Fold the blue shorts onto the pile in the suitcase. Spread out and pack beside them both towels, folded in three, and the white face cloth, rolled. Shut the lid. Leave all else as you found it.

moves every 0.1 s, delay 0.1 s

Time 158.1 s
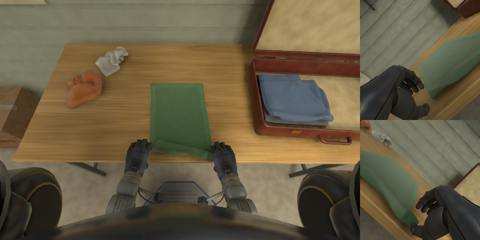C563 R536663295500587550483451585033t515523625i521571626m504571625r487571622l472574610e551592182 L469663298501586551482550415033t515477624i521429625m504429625r487428622l472427609e455594184 E500563

R505487498498500500500t500498500i500502500m500502500r500502500l500501500 L496487498498500500500t500502500i500498500m500498500r500499500l500498500
R503487501495500499500 L498488501495500500500
R501487504493500500500t500498500m500502500l500502500 L500487503494500500500i500499500m500499500r500498500
R499487506493500500500i500501500m500501500r500501500 L500487504493500500500
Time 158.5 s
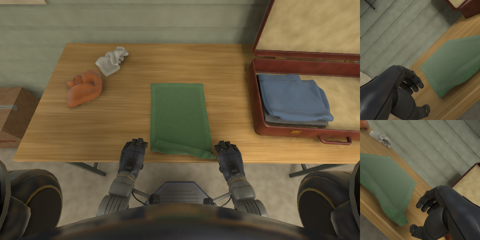C563 R539657294500588547483454587037t515521625i521573626m504573625r487573622l472575610e554588180 L466657297500588547482546413037t514479624i521427625m504427625r487427622l473425609e451590182 E500563

R499487507493500500500i500501500m500501500r500501500 L500487505492500500500t501502500i500499500m500499500r500498500l500499500
R500487508493500500500i500501500 L501487507493499500500
R500487509493500500500t500498500i500502500m500501500r500502500l500502500 L501487508493499500500i500498500m500498500r500499500l500498500
R499487511493500500500i500501500m500501500r500501500 L501486509493500500500t500501500
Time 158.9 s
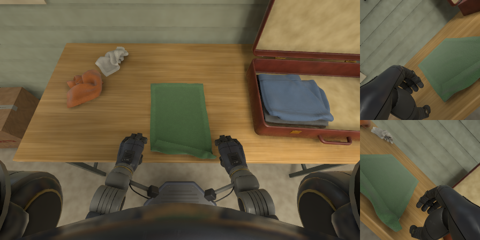C563 R539651296500593537483464592039t514520625i521574626m504574625r487574622l472576610e556590181 L467651298500593537482536409039t515480624i521426625m504426625r487425622l473424609e447592183 E500563

R499487513493500500500i500502500m500502500r500502500 L501486510493501500500t500502500i500498500m500498500r500499500l500498500
R499486515493500500500i500501500r500501500e495527518 L501486512493500500500
R498486517492500500500t501498500i500502500m500502500r500502500l500501500e493532524 L501486514493500500500t500502500i500499500m500499500r500498500
R498486518492500500500i500501500r500501500e495535531 L502486516493500500500l500499500
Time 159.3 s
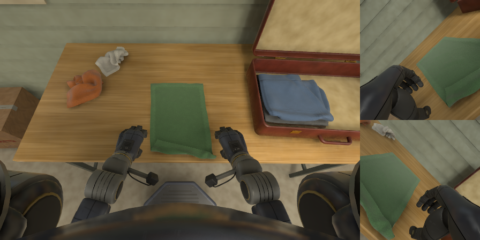C563 R539645302500596527483474595043t514518625i521576626m504576625r487576622l472578610e556599187 L467645302500596527482526405043t515482624i521424625m504424625r487424622l473422610e442601189 E500563

R498487518493500500500e497534534 L502487516493500500500
R499492511e498522523 L501492510495500500500
hold
hold
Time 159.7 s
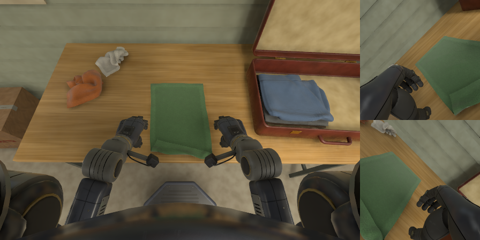C563 R538641308500598518483483597045t515517625i521577626m504577625r487577622l472579610e555613199 L468641308500598518482517403045t515483624i521424625m504424625r487423622l473421610e443613200 E500563

hold
hold
hold
R501501500 L501500502
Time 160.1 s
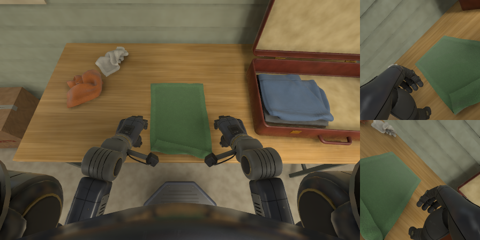C563 R538640308500598518483482597045t515517625i521577626m504577625r487577622l472579610e555613199 L467640308500598517482517403045t515483624i521424625m504424625r487423622l473421610e443613201 E500563

hold
hold
hold
R494506499496499499500t500501500m500499500 L507506503496501501500
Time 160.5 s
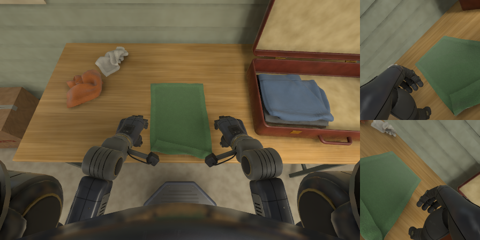C563 R538641308500598518483483597045t515517625i521577626m504577625r487577622l472579610e555613199 L468640308500598517482517403045t515483624i521424625m504424625r487423622l473421610e443614202 E500563

R489512499492498498500i500499500r500499500 L513513507492503501500t500498500r500501500l500501500
R488513500490497498500 L515514509490503502500t500499500
R488513500490497498500l500499500 L515513508490503502500
R488513500490497498500 L514513507491503502500i500501500m500501500
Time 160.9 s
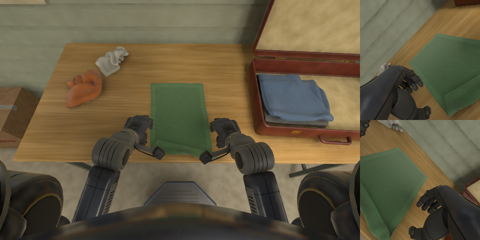C563 R534645307502600508480493598044t515517625i521576626m504576625r487577622l472579610e555617205 L472645310498600508479507403044t515482624i521424625m504424625r487423622l473421610e444620211 E500563

R489512499490497498500t500501500m500499500 L513513505491503502500i500500501m501500500
R490512498491497498500 L512511505490503502500t500495500i500502500m500501500
R491512499491496498500t500502500i500499500r500499500 L511511505490503502500t500499500i500501500r500501500l500501500
R492512499490496498500t500501500 L510511505491503501500m500501500
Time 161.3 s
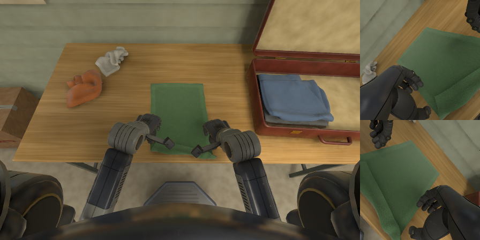C563 R530650306505600493476508597043t515518625i521576626m504575625r487576622l472578610e555623214 L478650312495600493475492404042t515481624i521424626m504424625r487424622l473422610e445626225 E500563

R492511499490497499500t500501500i500499500m500499500l500499500 L509511504491503501500
R494510499491497499500 L507511503490503502500
R495510499491497498500i500499500r500499500 L506511502490503502500i500501500r500501500l500501500
R496511499491497498500 L504510502491504502500m500501500
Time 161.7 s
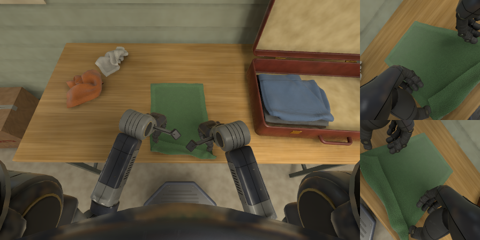C563 R527656305508597479471522593041t515519625i521575626m504575625r487576622l472577610e555626224 L481656314492597479471477407041t515481624i521425625m504425625r487424622l473422609e446629236 E500563

R497510499491497498500 L502510501492503502500
R499510499 L501510500495501501500
R500510498498500500500 L501510499
R501511497 L500510498
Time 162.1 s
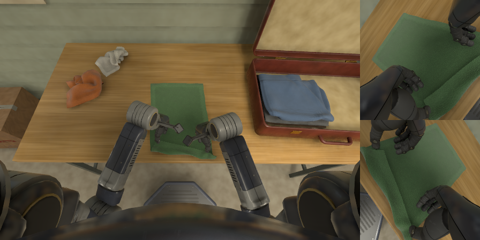C563 R525660305512594468468534589040t516519625i521574626m504574625r487575622l472577610e556628230 L483660314488594468468466412040t515481624i521426625m504426625r487425622l473423609e447630243 E500563

R500510498 L500510497
R500509498 L500510498
R500509498 L500509499
R500506498 L499506498
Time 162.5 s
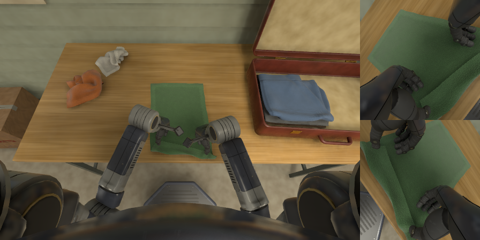C563 R526665304512594467468535588040t516519625i521574626m504574625r487575622l472577610e555628229 L483665314488594468468466412040t515481624i521426625m504426625r487425622l473423609e447630241 E500563

R500503498 L500503497
R500502497 L500501496
R500501496 L500500496
R500500494 L500500494
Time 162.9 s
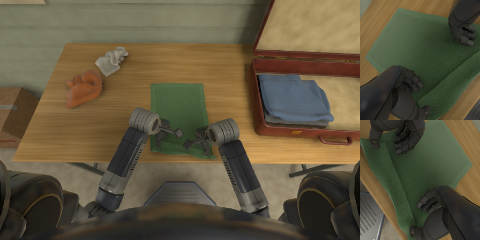C563 R526667304511594468469534588040t516519625i521574626m504574625r487575622l472577610e555627227 L483667313488594468468466412040t515481624i521426625m504426625r487425622l473423609e446629240 E500563

R500500492 L500500492
R501500491 L499500490
R501500490 L499500489
R501500490i500501500 L500499489
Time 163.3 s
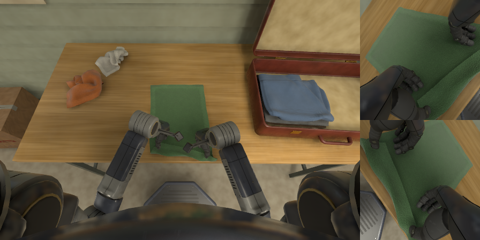C563 R526667301511594468468534589040t516519625i521574626m504574625r487575622l472577610e555626223 L482667309488594468468466412040t515481624i521426625m504426625r487425622l473423609e446629235 E500563

R501500489 L500500488
R501500488 L499500486
R501501486 L499500485
R501500486 L499500484i500499500
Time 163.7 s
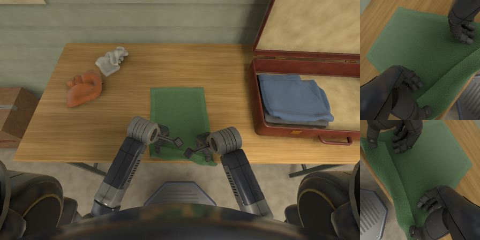C563 R526667297511594468468534589040t516519625i521575625m504574625r487575622l472577610e556625219 L482667305488594468468466412040t515481624i521426625m504426625r487425622l473423609e445628231 E500563

R502500486 L499500484
R502500486 L499500484
R502500486i501500500 L499500484
R501501486 L499500484i500501500
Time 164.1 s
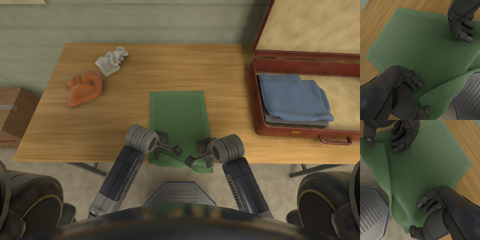C563 R527667291511594468468534589040t516519625i521575625m504574625r487575622l472577610e556622213 L482667298488594468468466412041t515481624i521425625m504426625r487425622l473423609e444626225 E500563

R501500486i500499500 L499500485
R502500487 L498500485
R502501487 L498500485
R501500488 L499500486
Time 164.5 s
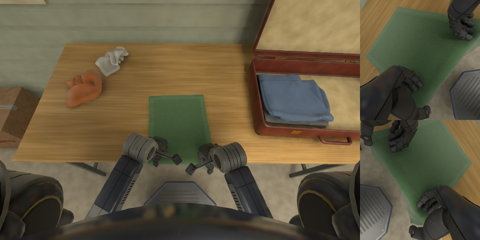C563 R527667285511594468468534588040t516519625i521574625m504574625r487575622l472577610e557618207 L481667292488594468468466412040t515481624i521425625m504426625r487425622l473423609e442624218 E500563

R501500488 L499500487
R501500489 L499500488
R502500490 L499500489
R501500492 L499500490
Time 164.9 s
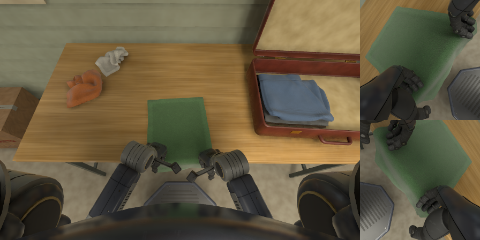C563 R528667280511594468468534588040t516519625i521574625m504574625r487575622l472577610e558615202 L481667286488594468468466412040t515481624i521426625m504426625r487425622l473423609e441621213 E500563

R501500493 L499500491
R501499494 L499500493
R501499495 L499500495
R501497496 L499497496
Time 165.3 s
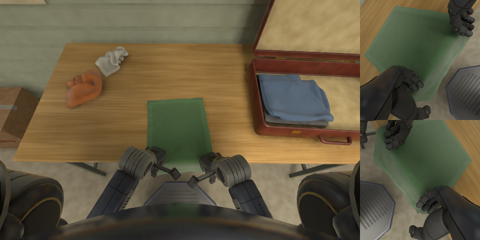C563 R528667277511594468468534588040t516519625i521574625m504574625r487575622l472577610e559612199 L480667283488594468468466412040t515481624i521426625m504426625r487425622l473423609e440618209 E500563

R501493497 L499493497
R500488497 L500488497
R500485497 L500484498
R501484498 L499484498
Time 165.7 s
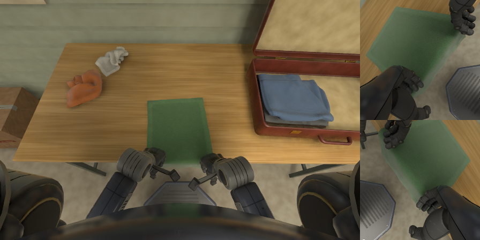C563 R529664276511594468468534589040t516519625i521574625m504574625r487575622l472577610e559611197 L480664281488594468468466412040t515481624i521426625m504426625r487425622l473423609e439618208 E500563

R501485499t499499500i500502500m500501500r500501500l500501500 L499486499t500501500i500499500m500499500r500499500l500499500
R501488501502501500500 L499488500502500499500
R501490503504502501500t500498500i500502500m500502500r500502500l500502500 L498489503504498499500t500502500i500498500m500498500r500498500l500498500
R501490505505502501500 L498490505504497499500
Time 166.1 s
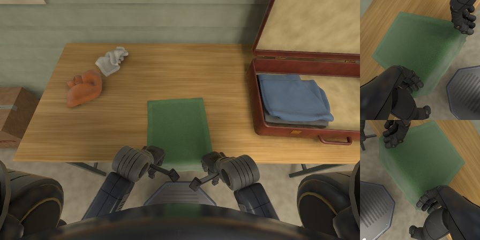C563 R529658275511594469469533589041t515519625i521575625m504575625r487575622l472578610e559611197 L479658281489595470468468411041t515482624i521425625m504425625r487425622l473422610e439618208 E500563

R501491508505502501500t500498500i500502500m500502500r500502500l500502500 L498491507505498499500t500502500i500498500m500498500r500498500l500498500
R501492512505502501500t500498500r500502500 L497492511505498499500m500498500
R502491515505503501500t500498500i500502500m500502500r500503500l500502500 L497492513505497499500t500502500i500498500m500498500r500498500l500498500
R502491519505503502500t500498500r500502500 L497492516505497499500m500498500r500498500
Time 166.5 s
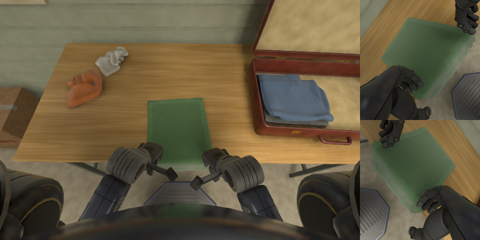C563 R529654279509597476471526592046t515517625i521577625m504577625r487577622l472580610e559610197 L478654285491597476471475408045t515483624i521423625m504423625r487423622l473420610e439617207 E500563

R501492521505503502500t500498500i500502500m500502500r500502500l501502500 L497492519505498498500t500502500i500498500m500498500r500497500l500498500
R501493524505502501500t500498500 L497492522505498498500t500502500i500498500r500498500
R501493526505502501500t500498500i500502500m500502500r500502500l500502500 L496492524505497499500t500503500i500497500m500498500r500498500l500498500
R502494529505503501500t500498500i500502500 L496493526505497499500i500498500
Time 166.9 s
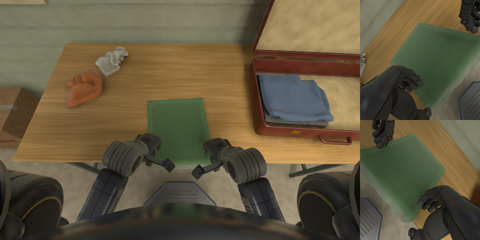C563 R530650289506598483475518595050t515514625i521579625m504579625r487580622l473582610e557615202 L477650293495598483474482405050t515485624i521421625m504421625r487420622l473418610e441620211 E500563

R502494531505503502500t500498500i500502500m500502500r500502500l500502500 L496494528505498499500t500502500i500498500m500498500r500498500l500498500
R502494534505502502500t500498500i500502500m500502500 L495494530505498499500
R501495536505502501500t500498500i500502500m500503500r500502500l500502500 L495495532505497498500t500502500i500498500m500498500r500498500l500498500
R502495538505503501500t500498500r500502500 L495496534505497498500m500498500
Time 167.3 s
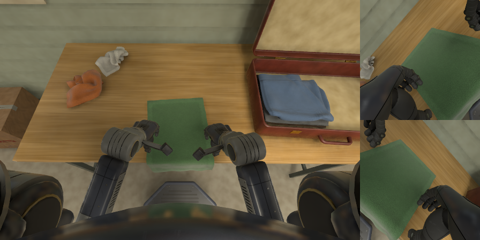C563 R531647303503599490478510597054t515512625i521581625m504581625r487582622l472585610e555622214 L476647306497599490477490403054t515488624i521419625m504419625r487418622l473416610e444624220 E500563

R502496540505503501500t500498500i500502500m500502500r500502500l500502500 L495496536505498499500t501503500i500498500m500497500r500498500l500498500
R502497542505503501500r500502500 L495496538505498499500m500498500
R501497541505502502500 L495497537505497499500t500501500
R501498525504501501500 L497498523504498499500
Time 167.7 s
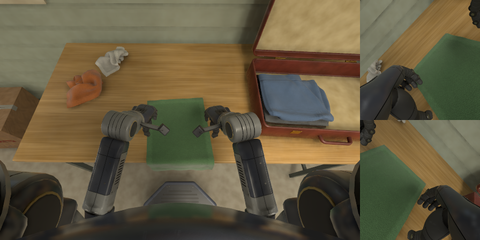C563 R532646323501600498482503598059t515510625i521584625m504584625r487585622l472587610e555629234 L473646324499600498481498402060t515491624i521416625m504416625r487416622l473413609e447629235 E500563

R500499507
hold
hold
hold
